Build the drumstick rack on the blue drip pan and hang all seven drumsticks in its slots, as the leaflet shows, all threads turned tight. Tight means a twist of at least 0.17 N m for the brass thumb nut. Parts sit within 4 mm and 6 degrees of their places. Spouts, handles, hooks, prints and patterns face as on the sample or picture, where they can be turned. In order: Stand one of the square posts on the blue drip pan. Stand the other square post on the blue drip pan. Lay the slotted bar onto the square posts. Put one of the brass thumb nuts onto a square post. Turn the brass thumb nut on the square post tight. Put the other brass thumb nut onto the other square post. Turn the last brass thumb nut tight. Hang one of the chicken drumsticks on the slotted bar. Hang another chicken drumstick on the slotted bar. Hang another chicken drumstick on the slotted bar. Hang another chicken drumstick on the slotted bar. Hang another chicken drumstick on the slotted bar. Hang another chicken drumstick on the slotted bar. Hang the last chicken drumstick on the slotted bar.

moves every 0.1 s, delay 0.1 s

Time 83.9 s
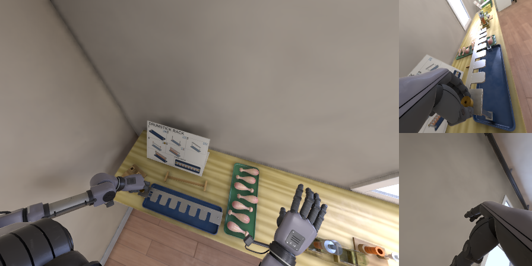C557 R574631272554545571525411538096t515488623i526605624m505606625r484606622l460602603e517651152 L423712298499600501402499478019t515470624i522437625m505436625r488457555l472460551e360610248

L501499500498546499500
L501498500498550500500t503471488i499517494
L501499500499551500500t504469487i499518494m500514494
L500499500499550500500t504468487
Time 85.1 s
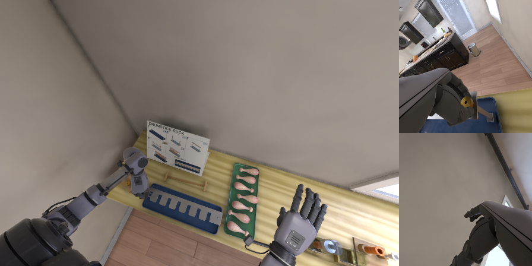C557 R574631272554545571525411538096t515488623i526605624m505606625r484606622l460602603e517651152 L423712298500600500487500599019t515470624i522437625m505436625r488457555l472460551e389640256

hold
Lt501490497i500506498m500504498
L500499500500499500500t500498500i500501500m500501500
L500499500500497500500t499500500i500499500m500499500
L500499501500494500500t500500499
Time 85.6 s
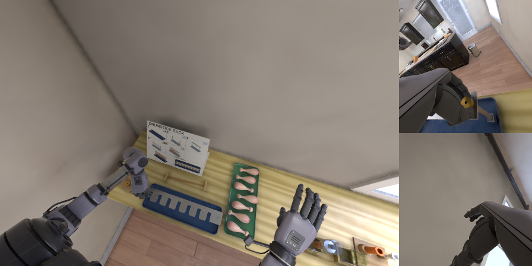C557 R574631272553545571525411538096t515488623i526605624m505606625r484606622l460602603e517651152 L423712298500600499487501599021t515472624i522436626m505436625r488457555l472460551e389640256

L500500500500487500500t500500499i500499500m500499500
L500500500500474501500i500499500m500499500
L499500500500463500500t501503500i500496500m500496500
L499500500500453500500t501504501i501494500m500495500r500502504l500501503
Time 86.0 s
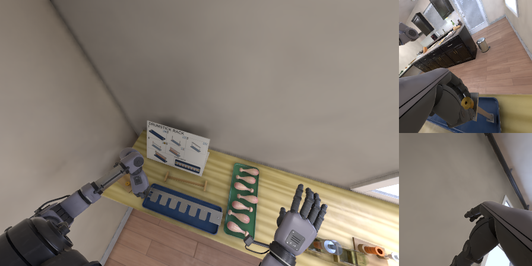C557 R574631272553545571525411538096t515488623i526605624m505606625r484606622l460602603e517651152 L423712298499600499465500594024t514473624i522435626m505434625r488457555l472460551e383635257

L499500499500447500500i500496500m500497500r500503506l501502505
L500500500501446500500t500501501r500503507l501502506
L500500500501447500500r500501506l500501505
L500500500501448499500t500499500r500500505
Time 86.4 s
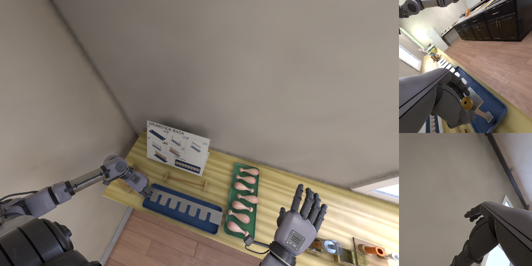C557 R574631272553545571525411538096t515488623i526605624m505606625r484606622l460602603e517651152 L423712298499600499411499545032t515477625i523430626m505430625r489460561l473462556e367617258

L500500500501453499500l500500502
L500500500501461500500
L501500499501469500500
L501500500501472500500
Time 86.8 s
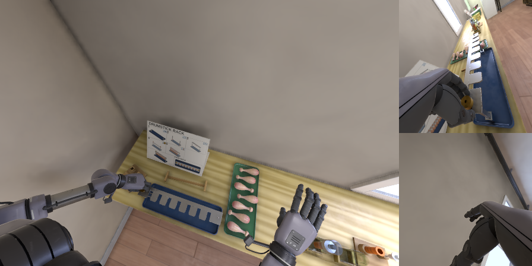C557 R574631272553545571525411538096t515488623i526605624m505606625r484606622l460602603e517651152 L423712298499600499403499477031t515476625i523430626m505430625r489460566l473462559e360609249

L500500500501472500500
L500500500501468500500
L500501499501464500500
L501501499501460501500
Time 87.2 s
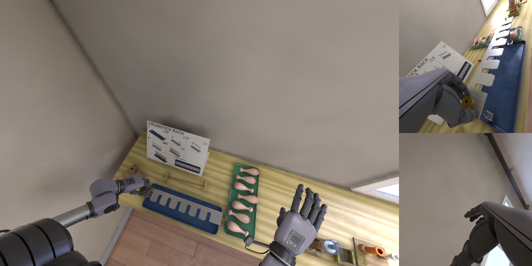C557 R574631272553545571525411538096t515488623i526605624m505606625r484606622l460602603e517651152 L423712298500600498422499437031t515476625i523430626m505430625r489460566l473462559e364616232

L500500500501456501500
L500500500501452501500
L501500501501448501500
L501500501501446501500
